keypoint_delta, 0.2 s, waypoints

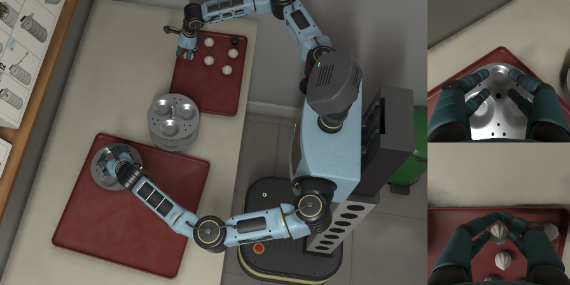R -71 1594 1149, -19 98 2, 14 0 99, 0, tips 19 -6 130, 19 7 130, -19 23 131, -19 -21 131. L -296 1572 707, -42 67 61, 82 0 57, 29, tips 19 22 131, 19 -23 131, -19 -23 131, -19 23 131. Base. Camera 2390, 2 90 44, 100 -3 0

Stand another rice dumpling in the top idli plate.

R470430400499500496501500504t500501500i500497499m500495499r500505499 L500500498497500499503500505t500500500i500501500m500500501r500500501 B501500500
